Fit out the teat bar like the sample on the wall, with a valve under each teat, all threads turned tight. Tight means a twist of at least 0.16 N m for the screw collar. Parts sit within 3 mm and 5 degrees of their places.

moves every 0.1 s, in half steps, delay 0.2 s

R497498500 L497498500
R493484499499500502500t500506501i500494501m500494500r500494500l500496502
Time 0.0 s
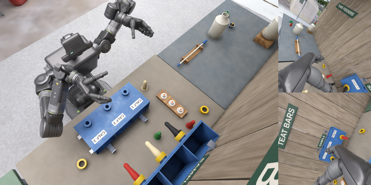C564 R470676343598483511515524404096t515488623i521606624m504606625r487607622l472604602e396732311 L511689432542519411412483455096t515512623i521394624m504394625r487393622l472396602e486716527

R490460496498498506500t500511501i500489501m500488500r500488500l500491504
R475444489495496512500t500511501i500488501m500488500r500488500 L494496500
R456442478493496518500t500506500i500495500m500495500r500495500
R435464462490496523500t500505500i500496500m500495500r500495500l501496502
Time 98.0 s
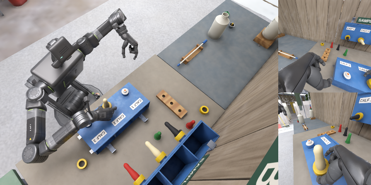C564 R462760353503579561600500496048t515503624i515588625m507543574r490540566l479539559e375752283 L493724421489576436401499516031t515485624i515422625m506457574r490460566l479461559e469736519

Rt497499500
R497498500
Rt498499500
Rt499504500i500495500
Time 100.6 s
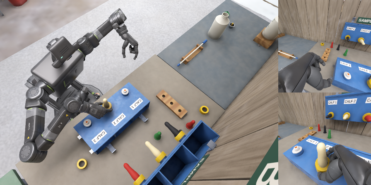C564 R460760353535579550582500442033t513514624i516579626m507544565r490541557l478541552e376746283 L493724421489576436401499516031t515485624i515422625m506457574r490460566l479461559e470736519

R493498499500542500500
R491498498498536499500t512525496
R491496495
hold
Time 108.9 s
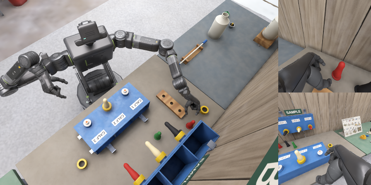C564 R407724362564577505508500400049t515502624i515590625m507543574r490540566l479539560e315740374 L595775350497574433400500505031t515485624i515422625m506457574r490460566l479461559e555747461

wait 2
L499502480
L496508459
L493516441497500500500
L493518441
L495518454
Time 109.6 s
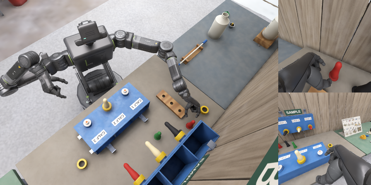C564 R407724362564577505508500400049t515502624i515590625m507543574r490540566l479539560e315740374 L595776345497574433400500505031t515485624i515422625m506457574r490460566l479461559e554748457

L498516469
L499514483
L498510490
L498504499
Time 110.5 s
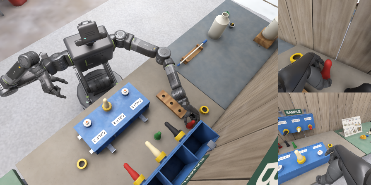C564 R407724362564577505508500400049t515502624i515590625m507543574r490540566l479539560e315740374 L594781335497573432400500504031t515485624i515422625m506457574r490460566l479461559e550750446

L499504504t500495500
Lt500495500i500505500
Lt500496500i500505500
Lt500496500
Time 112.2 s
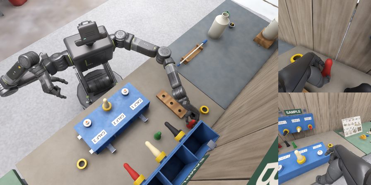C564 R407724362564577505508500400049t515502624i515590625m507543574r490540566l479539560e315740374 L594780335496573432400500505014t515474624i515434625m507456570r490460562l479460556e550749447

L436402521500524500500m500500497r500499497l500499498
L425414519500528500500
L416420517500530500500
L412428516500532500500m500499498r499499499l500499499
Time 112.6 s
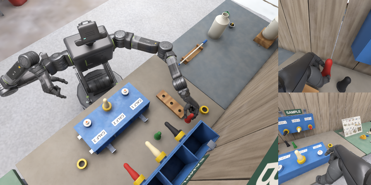C564 R407724362564577505509500400049t515502624i515590625m507543574r490540566l479539560e315740374 L584759339487573433402500519013t515473624i515434625m507456566r490460558l479460553e552742453

L406432514500532500500
L403440511502534501500
L400442511500536500500t501492498r500498499e497478503
L397450509499536502500e496478499
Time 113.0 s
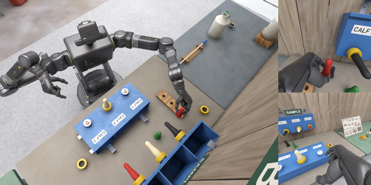C564 R407724362564577505508500400049t515502624i515590625m507543574r490540566l479539560e315740374 L566745342474574438408500539013t515473624i515435625m507456563r490459557l478458551e553737457

L394452509499536502500
L393456507502538501500
L391462506500540500500
L390466502500540500500
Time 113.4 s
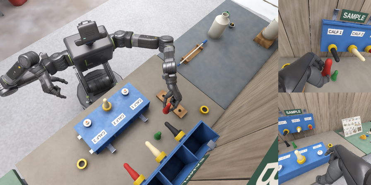C564 R407724362564577505508500400049t515502624i515590625m507543574r490540566l479539560e315740374 L545735344459573446420500560012t515472624i515435625m507455563r490457556l478458551e552733457

L390470502500538500500
L388470501500538500500
L387474499499538502500
L389480496500538503500
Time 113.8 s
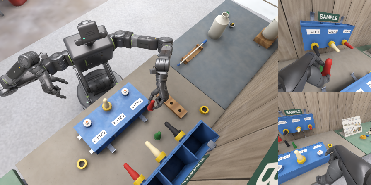C564 R407724362564577505508500400049t515502624i515590625m507543574r490540566l479539560e315740374 L523728344446574459439500579012t515472624i515435625m507455563r490457556l478458551e550731452

L388484495502538501500
L385488492500536500500
L384492490500534500500e464492444
L384500487499534502500e461492445
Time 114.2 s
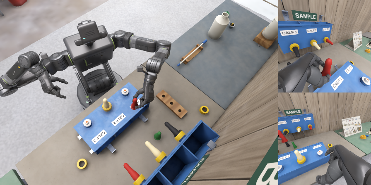C564 R407724362564577505508500400049t515502624i515590625m507543574r490540566l479539560e315740374 L500724344437573475462499593012t515472624i515435625m507455563r490457556l478458551e546729443

L387504484499532502500e455498439
L389512478499532502500e449506434
L393522473500528500500
L401536464500526500500
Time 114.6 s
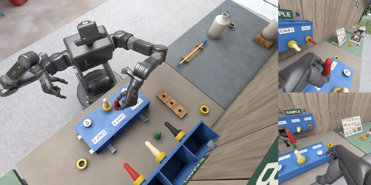C564 R406724362564577505508500400049t515502624i515590625m507543574r490540566l479539560e315740374 L476724341433573490485500599012t515472624i515435625m507455563r490457556l478458551e538728431

L409546458499524502500
L430558452499522502500
L453562451499516502500
L476550461500512500500
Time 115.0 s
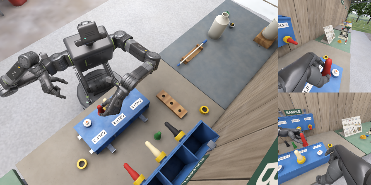C564 R406724362564577505508500400049t515502624i515590625m507543574r490540566l479539560e316740373 L456731334432573503504499600012t515472624i515435625m507455563r490457556l478458551e526731418

L491534474
L501516487498504499500
L502510494
hold
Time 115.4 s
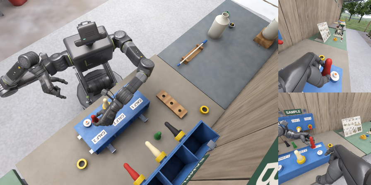C564 R407724362564577505508500400049t515502624i515590625m507543574r490540566l479539560e316740373 L449741326432573510514499599012t515472624i515435625m507455563r490457556l478458551e518737411

hold
Lt502493499i501508498
hold
hold
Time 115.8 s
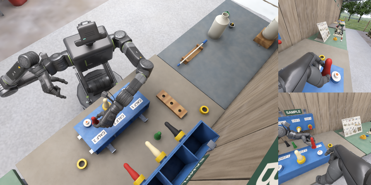C564 R406724362564577505508500400049t515502624i515590625m507543574r490540566l479539560e316740373 L449743324433574510515500599012t515472624i515435625m507455563r490457556l478458551e517738410

hold
hold
L502496504
hold
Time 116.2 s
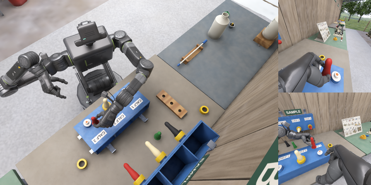C564 R406724362564577505508500400049t515502624i515590625m507543574r490540566l479539560e316740373 L449743324433574510514500599012t516472624i515435625m507455563r490457556l478458551e517738410

L502498504
L502498504
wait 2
L486498507499500502500
L470500511
L451502513496500502500
L444502515493500502500
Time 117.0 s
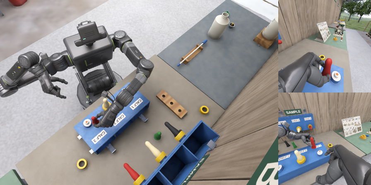C564 R407724362564577505508500400049t515502624i515590625m507543574r490540566l479539560e316740373 L449743325433573510514500599012t516472624i515435625m507455563r490457556l478458551e517738410

L447502515t500493499
L457504513496500502500
L474506509
L488508505
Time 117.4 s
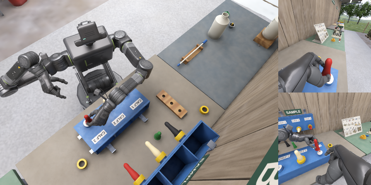C564 R406724362564577505508500400049t515502624i515590625m507543574r490540566l479539560e316740373 L438744327432573508514503599012t516472624i515435625m507455563r490457556l478458551e516739409

L497508503
L499510504
L500516503
L500520503
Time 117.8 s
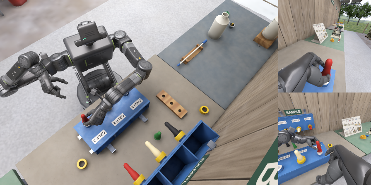C564 R406724362564577505508500400049t515502624i515590625m507543574r490540566l479539560e316740373 L435746327432573507514504599012t516472625i515435625m507455563r490457556l478458551e515740409

L500520503
L502522504
L503520503
hold
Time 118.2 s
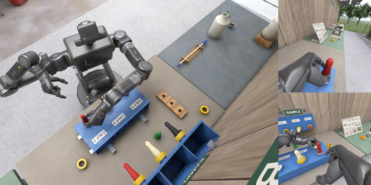C564 R406724362564577505508500400049t515502624i515590625m507543574r490540566l479539560e316740373 L434749328431572507514505599012t517472625i515435625m507455563r490457556l478458551e516741409

hold
hold
L499498504t498492498
L500498503503500503500
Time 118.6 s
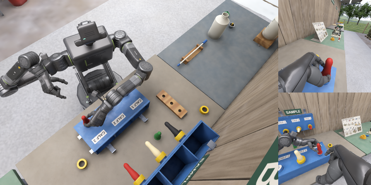C564 R407724362564577505508500400049t515502624i515590625m507543574r490540566l479539560e316740373 L435751327431573507514504599014t517474625i515433625m507455563r490457556l478458551e516743409

L503500500511500509500
L504504498514500512500
L503506500
L502508501
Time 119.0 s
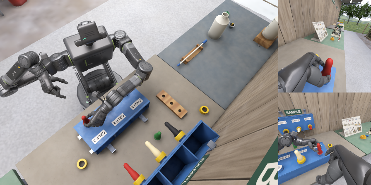C564 R406724362564577505508500400049t515502624i515590625m507543574r490540566l479539560e316740373 L435751327430571509514502599015t516474625i515433625m507455563r490457556l478458551e516744409

L500508503
L502510501
hold
hold
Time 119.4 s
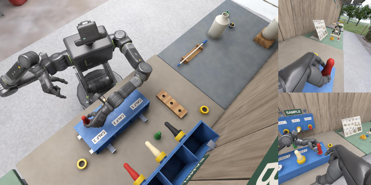C564 R406724362564577505508500400049t515502624i515590625m507543574r490540566l479539560e316740373 L435752327427568511514499599015t516475625i515433625m507455563r490457556l478458551e515745408

L500508503
hold
R501498498 Lt498493498i501507498
R502506483500502500500 Lt499498500i500502500
R504518461500504500500 L500506503t500501500i500499500
R508530436500506500500 L500504503t500501500i500499500
